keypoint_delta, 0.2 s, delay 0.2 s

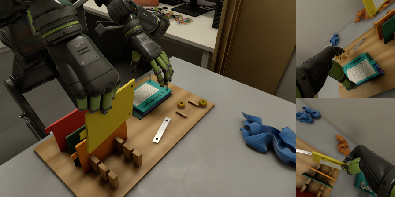R -88 279 311, -8 99 8, 75 12 -65, 0, tips 14 35 124, 17 51 125, 6 45 63, -10 43 56, -22 42 51. L -5 412 605, 6 100 -6, -74 9 67, 96, tips 15 19 119, 21 -112 121, 4 -114 121, -13 -114 117, -28 -112 97. Base. Camera 1314, -1 64 77, 100 1 0

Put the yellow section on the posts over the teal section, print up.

R527497520450478541454491537t502515495i502491496m500500500r500500500l501500500 L474460512571517431561433457t500500500i500499499m500500500r500501500l500501500 B500500500
